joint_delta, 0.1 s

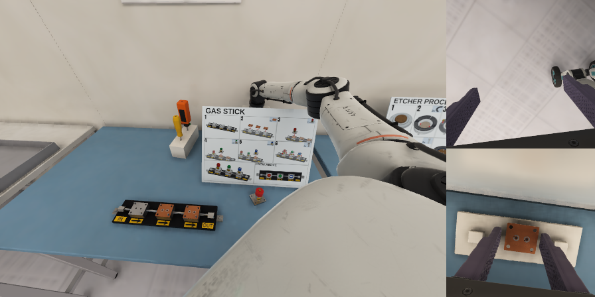R joints 93 57 -116 44 -76 68 -149, 534 -616 890, 9 -10 -99, -72 -69 0, 59. L joints 11 129 -2 91 129 -98 0, 329 501 1210, 0 0 -100, 0 -100 0, 128. Torso joints 394. Base. Head -41 41. Camera 133 -56 1371, 56 -50 -66, -66 -75 0

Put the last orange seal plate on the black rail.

R500500500501500500500485 B500500500 E500500
